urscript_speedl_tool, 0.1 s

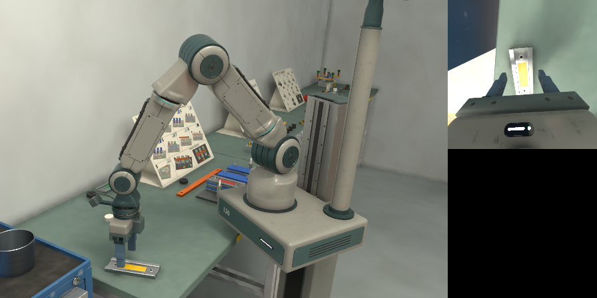R -219 644 939, 0 100 0, 15 0 99, 68. Base. Camera 691, 2 33 94, 100 -7 0

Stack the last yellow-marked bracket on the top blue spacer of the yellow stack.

speedl(in_tool([0.000, -0.001, 0.041, 0.00, 0.00, 0.00]), a=5)
rq_move(98)
set_base([0.000, 0.000, 0.00])
